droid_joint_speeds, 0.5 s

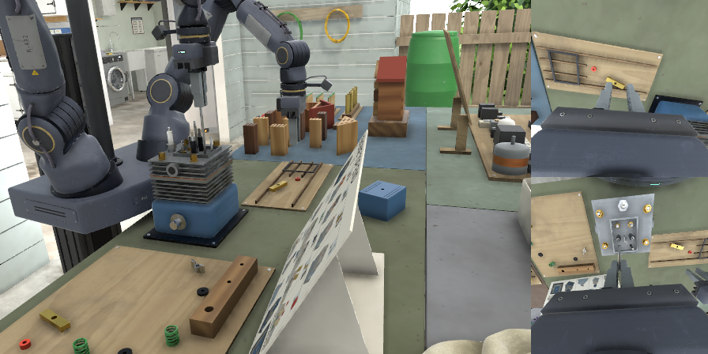R joints -18 18 25 99 -22 80 42, 357 -47 306, 0 0 -100, -15 99 0, 5. L joints 12 25 16 104 -32 57 -147, 446 243 154, 0 0 -100, 22 -98 0, 26. Torso joints 524. Base. Camera 926 -806 462, -45 82 -34, 88 47 -5

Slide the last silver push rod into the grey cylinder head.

[0.03, 0.11, -0.07, 0.27, -0.10, -0.37, 0.07, 1.00, 0.00, 0.00, 0.00, 0.00, 0.00, 0.00, 0.00, 0.76, 0.000, 0.000, 0.000, 0.000]
